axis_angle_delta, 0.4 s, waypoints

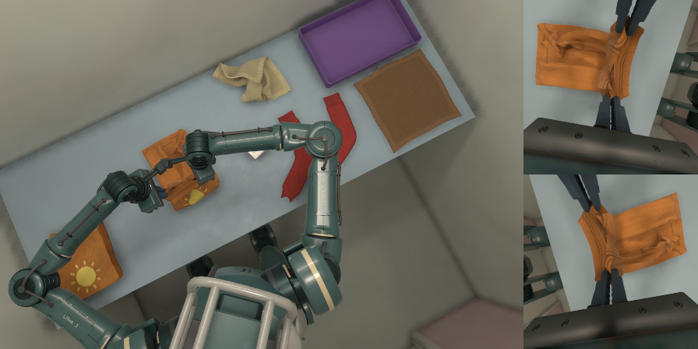R 424 -61 944, -11 22 -97, 99 1 -11, 6. L 419 59 943, -11 -22 -97, -99 -1 11, 4. Base. Camera 207 -154 2061, 12 -6 -99, -45 -89 0

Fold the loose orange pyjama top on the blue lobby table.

right position: 5.7 0.2 -2.3; rotation: 0.03 0.98 -0.22 2.1; gripper: 0.3
left position: 5.7 0.3 -2.3; rotation: -0.01 1.00 -0.03 2.4; gripper: 0.3
base: 0.0 0.0 0.0
